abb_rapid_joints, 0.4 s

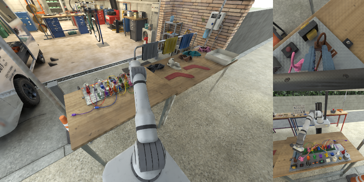R joints 26 67 47 -14 29 22, 829 -410 72, 49 -38 -79, -62 -79 0, 13. Torso joints 523. Base. Camera -7 106 708, 60 -39 -70, -54 -84 0
MoveAbsJ [26.3,67.0,47.0,-14.4,29.4,22.0], vmax, fine, tool0;
g_MoveTo 12.6;
Set_torso [522.9];
Set_base [0.0,0.0,0.0];

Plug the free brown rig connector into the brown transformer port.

MoveAbsJ [27.2,67.3,46.5,-13.3,29.5,20.3], vmax, fine, tool0;
g_MoveTo 0.0;
